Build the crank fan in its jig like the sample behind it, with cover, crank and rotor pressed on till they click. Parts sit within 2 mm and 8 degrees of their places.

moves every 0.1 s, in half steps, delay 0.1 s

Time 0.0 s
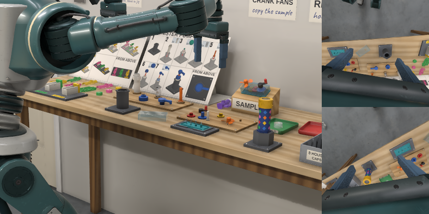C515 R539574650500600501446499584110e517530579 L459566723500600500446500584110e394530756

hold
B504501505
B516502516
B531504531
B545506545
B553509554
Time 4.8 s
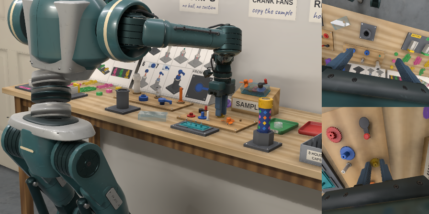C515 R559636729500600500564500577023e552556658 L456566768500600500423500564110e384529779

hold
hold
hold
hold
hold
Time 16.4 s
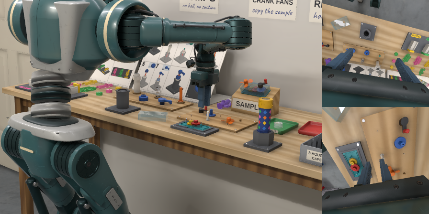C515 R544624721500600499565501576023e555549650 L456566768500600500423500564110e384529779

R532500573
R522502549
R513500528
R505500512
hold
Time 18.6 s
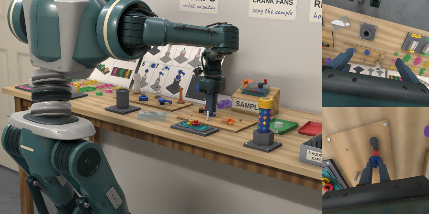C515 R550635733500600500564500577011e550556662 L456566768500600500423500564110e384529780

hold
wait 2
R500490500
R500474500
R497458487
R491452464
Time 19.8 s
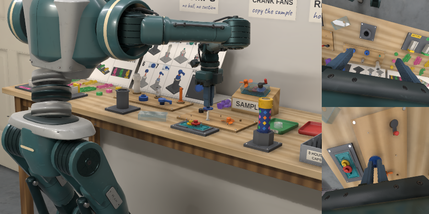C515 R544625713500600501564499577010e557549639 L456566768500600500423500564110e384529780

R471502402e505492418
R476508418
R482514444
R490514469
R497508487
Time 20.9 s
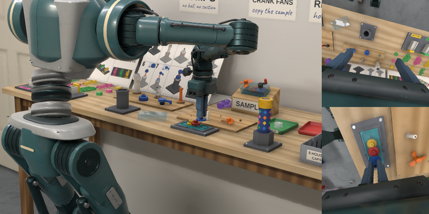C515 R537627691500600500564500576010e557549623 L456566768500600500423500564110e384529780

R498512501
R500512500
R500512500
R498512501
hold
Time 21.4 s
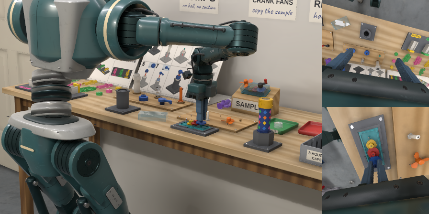C515 R537631692500600500564500576010e557550624 L456566768500600500423500564110e384529780

hold
hold
R500500500500500500512
hold
R500500500
hold
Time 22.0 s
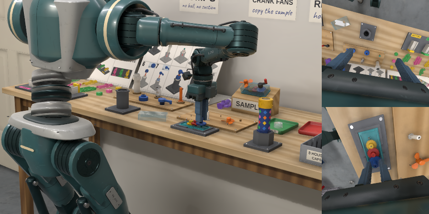C515 R537631692500600500564500577022e557550624 L456566768500600500423500564110e384529780

R500492500
R500480500
R503468510
R508466525
R516472547
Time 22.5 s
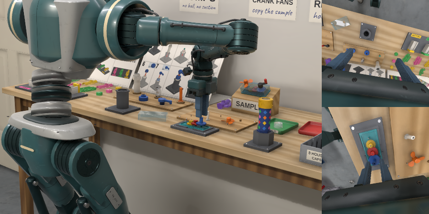C515 R538625694500600500564500576022e557548625 L456566768500600500423500564110e384529780

R522486570
R525496580e497496575
R524500579
R521500569
R515502550
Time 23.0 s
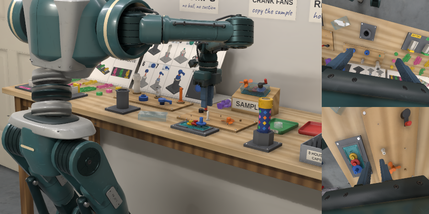C515 R544623715500600499564501576022e557548643 L456566768500600500423500564110e384529780

R510502531
hold
hold
hold
hold
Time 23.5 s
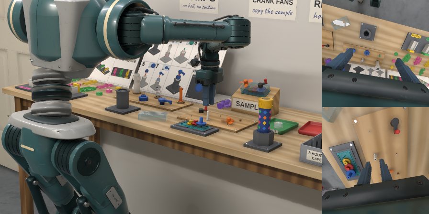C515 R545623717500600500564500576022e556548646 L456566768500600500423500564110e384529780

R500512500
R500524500
R500534500
R498534501
R500528500
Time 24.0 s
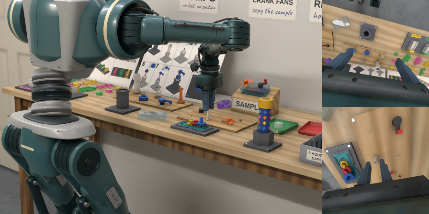C515 R545630717500600500564500576022e556551647 L456566768500600500423500564110e384529780

R500520500
R500510500
hold
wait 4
R499500498
hold
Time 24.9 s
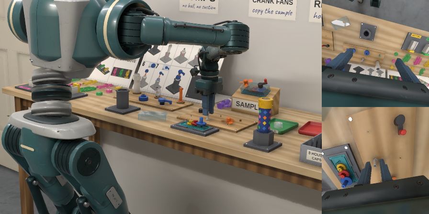C515 R545632717500600500564500576022e555553647 L456566768500600500423500564110e384529780

hold
hold
R500500500500500500477
hold
hold
hold
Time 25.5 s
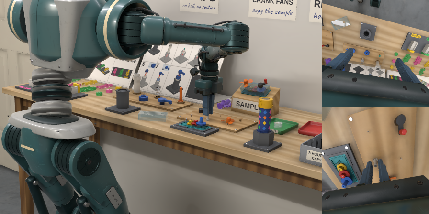C515 R545632717500600500564500576008e555553647 L456566768500600500423500564110e384529780

hold
hold
R500492500
R502478499
R495464494
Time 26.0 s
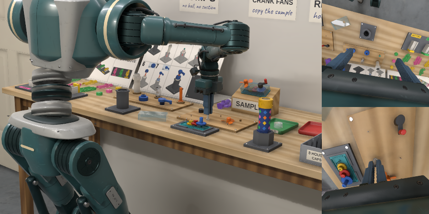C515 R545630717500600500564500576007e556552647 L456566768500600500423500564110e384529780

R482454484
R463460471
R444478455
R435494447
R434502448
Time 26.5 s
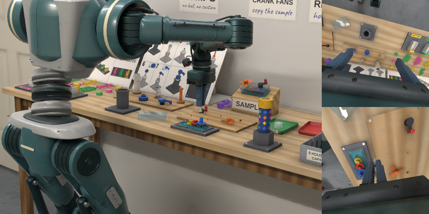C515 R534622708500600500564500576007e557548639 L456566768500600500423500564110e384529780

R446506457
R463510471
R480510485
R492506494
hold
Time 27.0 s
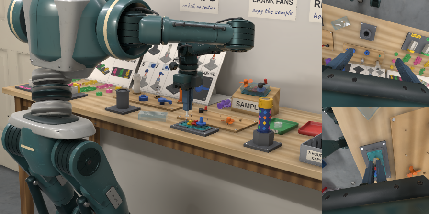C515 R525624701500600500565500576007e557549637 L456566768500600500423500564110e384529780

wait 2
R500502503
R500506503
R498510501
R498510501
R498510501
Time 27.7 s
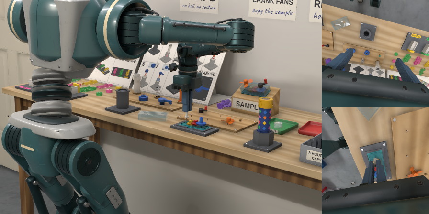C515 R525626702500600500564500576007e557550637 L456566768500600500423500564110e384529780

R500510500
R500512500
R500512500
R500510500e500500503
R500510500e501494502
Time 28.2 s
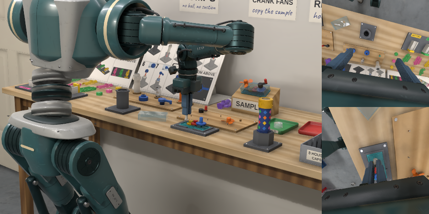C515 R525629702500600500564500577007e557551638 L456566768500600500423500564110e384529780

R501508502e500500503
R500510500
R500508500
hold
hold
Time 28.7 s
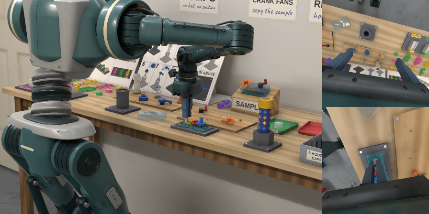C515 R525630702500600500564500576007e557552638 L456566768500600500423500564110e384529780

R500502500500500500514
hold
hold
hold
R500496500
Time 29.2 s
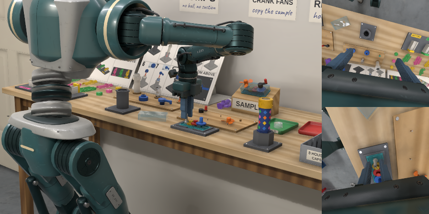C515 R525631702500600500564500576021e557552638 L456566768500600500423500564110e384529780

R500484500
R498472501500504500540
R497472503500528500540
R494476505500554500538
R486482512500566500500
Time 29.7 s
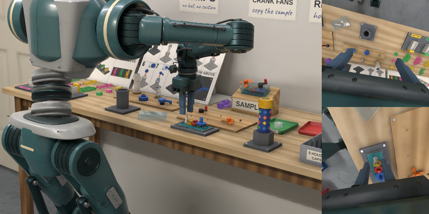C515 R524625702500600500579500562044e557550638 L456566768500600500423500564110e384529780

R477488519500570500500
R472494523502570499500
R469498526502570499500e492500540
R468500527500570500500e492502540
R469500526500570500500
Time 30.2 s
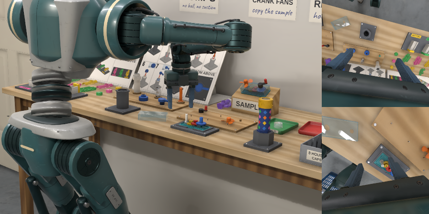C515 R518623708500600501600500508064e556551647 L456566768500600500423500564110e384529780

R469500526500570500500
R469500526500570500500
R469500526500570500500
R471500524500570500500
R469500523500570500500
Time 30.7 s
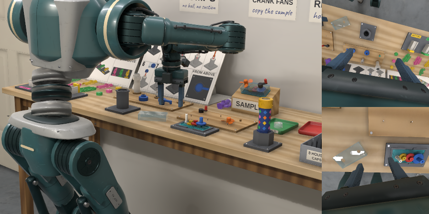C515 R509623715500600500580500440064e553555656 L456566768500600500423500564110e384529780

R469500526502570499500
R469500526502570499500
R469500526500568500500e483506535
R468500527500568500500
R466502528502568499500
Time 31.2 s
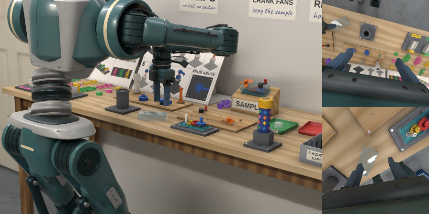C515 R500623722500600500528500404064e548558666 L456566768500600500423500564110e384529780

R474506522502570499500
R485510513500564500500
R492506506500540500500
hold
R500500500501502502500
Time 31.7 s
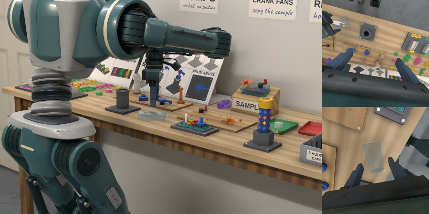C515 R496625726500600500485500401064e545561670 L456566768500600500423500564110e384529780

hold
R500500500500500500500
hold
R500502500
R498516501
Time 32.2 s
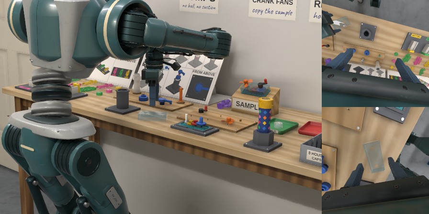C515 R496625726500600500484500401064e545561670 L456566768500600500423500564110e384529780

R495532504
R494544502
R495548504500502500500
R498542501
R500528500
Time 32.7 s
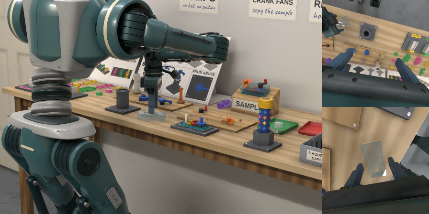C515 R495635727500600500484500401064e543566671 L456566768500600500423500564110e384529780

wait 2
R500500500
hold
R500500500500500500460
R500500500500500500460
R500500500500500500460
hold
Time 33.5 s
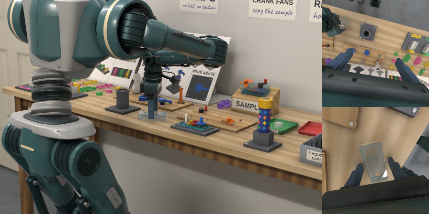C515 R495637727500600500484500401064e543567670 L456566768500600500423500564110e384529780

hold
R500500500500500500460
R500500500500500500460
R500500500500500500490
R500498500500498500490
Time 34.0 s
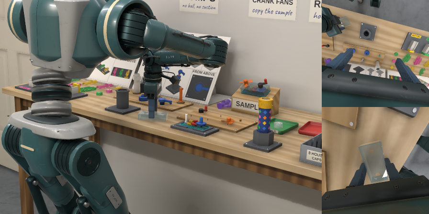C515 R495637727500600500484500401047e543567670 L456566768500600500423500564110e384529780

R500482500500494500490
R500466500500486500500
R503456497500464500500
R508454494500442500500
R515456490500432500500
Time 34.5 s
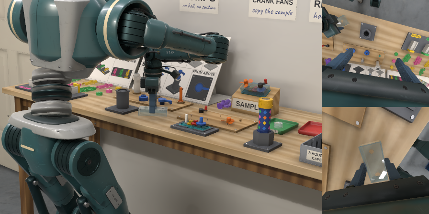C515 R495630726500600500503500400047e545562670 L456566768500600500423500564110e384529780

R518464485497430500500
R523472481497428500500
R529480476500428500500
R535488471500430500500
R540492467498430501500
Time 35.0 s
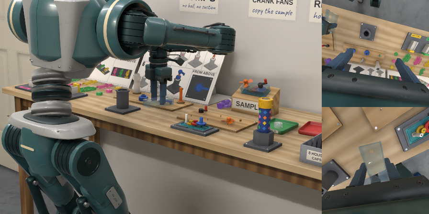C515 R502622721500600500564500423047e550556663 L456566768500600500423500564110e384529780

R543496464498430501500e523480452
R545500463500430500500e522482448
R546500462500430500500e517486449
R547500463498430501500e516486448
R547500463497430500500
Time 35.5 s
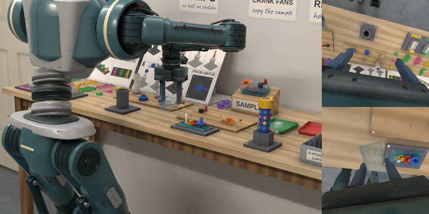C515 R515621710500600500599500485047e555551649 L456566768500600500423500564110e384529780

R545500463500430500500
R548500460500430500500
R551502458500430500500
R549504462498430501500
R541508468498430501500
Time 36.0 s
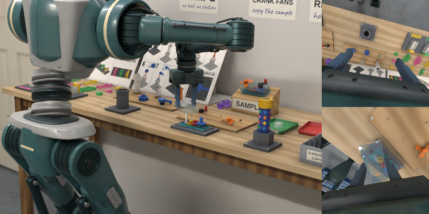C515 R528621699500600500588500548047e558549633 L456566768500600500423500564110e384529780

R528516477500438500500
R514524488500450500500e500502490
R505528496499470498500e501500502
R501526502
R500516500
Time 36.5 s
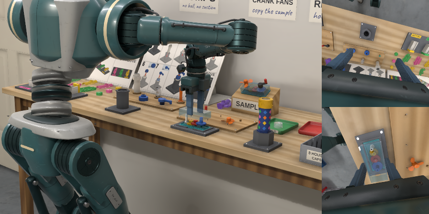C515 R532627696501600500564500576047e558550630 L456566768500600500423500564110e384529780

R500506500
hold
hold
hold
R500504500501498502500
R502508499
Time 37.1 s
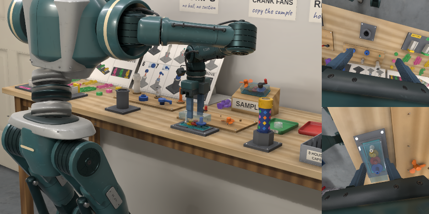C515 R532628696500600500564500577047e557550630 L456566768500600500423500564110e384529780

R502510499
R499510498
R499510498
R500510500
R501510502
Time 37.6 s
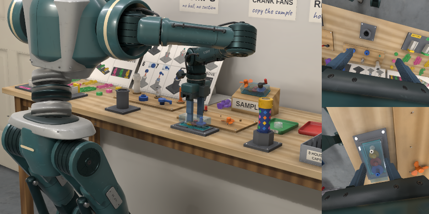C515 R532631696500600500564500577047e557552630 L456566768500600500423500564110e384529780

R501510502
R500510500
R500510500
R500510500
R500512500
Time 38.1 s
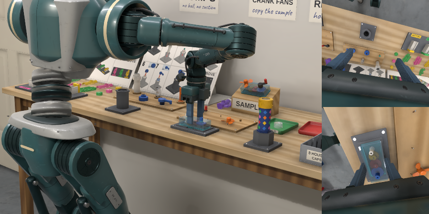C515 R532633696500600501564500577047e557553630 L456566768500600500423500564110e384529780

R500516500
R500520500
R500524500
R500526500
R500526500
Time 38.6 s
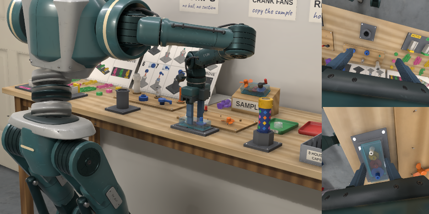C515 R532634696500600501564499577047e557553630 L455566767500600500423500564110e384529780

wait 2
R500514500
R500502500
R500500500
R498500501500500500511
hold
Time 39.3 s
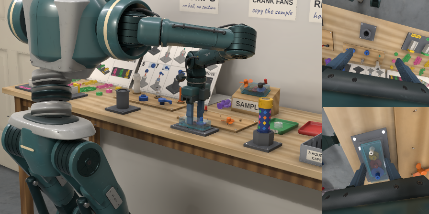C515 R532633696500600500564500577048e557553630 L456566768500600500423500564110e384529780

R500500500
hold
R502498499
R500484500
R500468500500500500473
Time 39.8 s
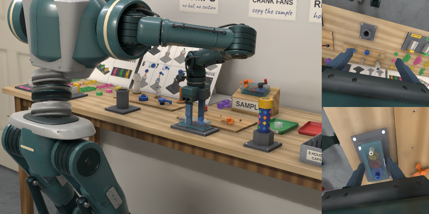C515 R532632696500600500564500577058e557552630 L456566768500600500423500564110e384529780

R501458507
R504456517
R508468548
R514484579500502500500
R517496598e490498589
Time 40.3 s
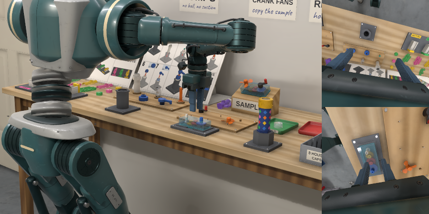C515 R534623706500600501564500576031e557549637 L456566768500600500423500564110e384529780

R519500601500502500500e485500591
R519500601500502500500e479502588
R518500600500502500500
R518500600
R517502592502502499500
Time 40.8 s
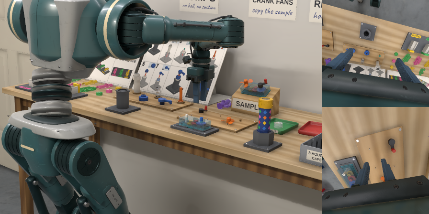C515 R540623735499600499566501575031e551550661 L456566768500600500423500564110e384529780

R512510568
R507514543
R504510520
R502504506
hold
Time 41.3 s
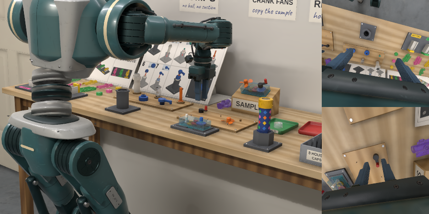C515 R541625743500600500566500575031e546553671 L456566768500600500423500564110e384529780

hold
hold
R501514502
R501530502500498500500
R500542500
R498544501500496500500
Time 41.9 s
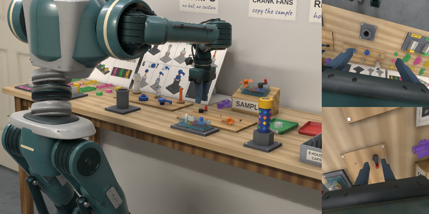C515 R541629743500600500566500575031e545556671 L456566768500600500423500564110e384529780

R500536500
R500524500
R500512500
hold
hold
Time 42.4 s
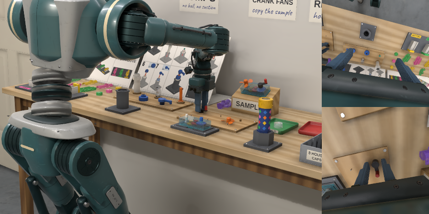C515 R541636743500600500565500576031e544559672 L456566768500600500423500564110e384529780

R500500500500500500469
hold
hold
hold
hold
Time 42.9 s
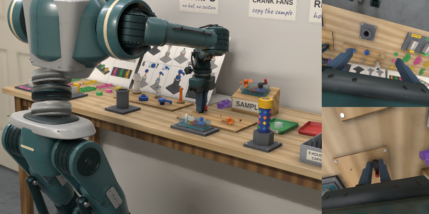C515 R541636743500600500565500576018e544559672 L456566768500600500423500564110e384529780

hold
R500496500
R500482500
R500466497
R500446484
R499438464
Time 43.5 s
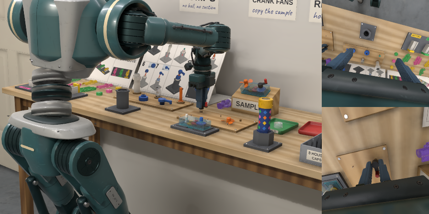C515 R541630742500600500565500576018e546555670 L456566768500600500423500564110e384529780

R496452436
R493476410
R492492397
R494498396
R493502394
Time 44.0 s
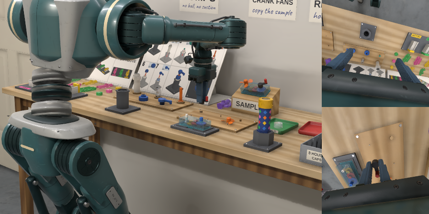C515 R539622720500600501565499576018e555550648 L456566768500600500423500564110e384529780

R493504394
R492504397
R493504404
R495508429
R496512454
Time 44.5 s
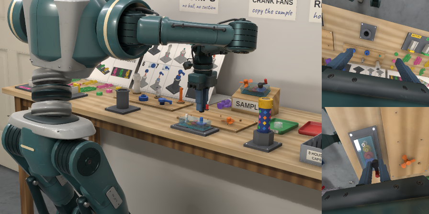C515 R537623694500600501565499576018e557549624 L456566768500600500423500564110e384529780

R498510478
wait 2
R500500500
hold
R500504500
R501508502
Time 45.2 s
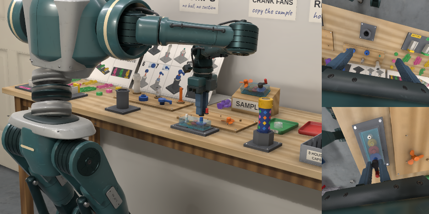C515 R537624692500600500565500576018e557550622 L456566768500600500423500564110e384529780

R500510500
R500510500e501496504
R500510500
R498510501
R500510500
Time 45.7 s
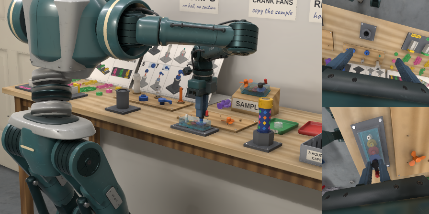C515 R537627692500600500565500576018e557550623 L456566768500600500423500564110e384529780

R500510500
R500510500
R500514500
R500518500
R500520500
